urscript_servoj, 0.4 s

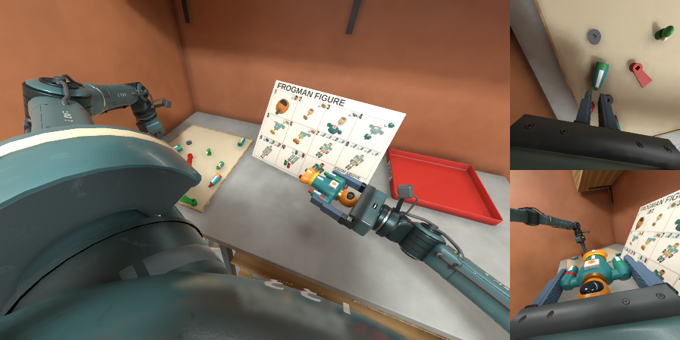R joints 62 14 -91 75 2 36 -120, 438 174 155, -11 99 6, 99 11 0, 102. L joints 79 92 -107 46 -63 68 -58, 250 766 63, 11 -2 -99, -10 -100 1, 13. Torso joints 395. Base. Head 47 44. Camera 86 60 526, 49 53 -69, 73 -68 0
servoj([1.0812, 0.2457, -1.5931, 1.3107, 0.0380, 0.6295, -2.0970]) # right
rq_move(20) # right
servoj([1.3794, 1.6057, -1.8685, 0.7965, -1.1009, 1.1784, -1.0081]) # left
rq_move(226) # left
set_torso([0.395])
set_base([0.000, 0.000, 0.0000])
set_head([0.8195, 0.7668])

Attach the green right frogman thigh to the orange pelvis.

rq_move(43) # right
servoj([1.3755, 1.6117, -1.8709, 0.8129, -1.1008, 1.1595, -1.0015]) # left
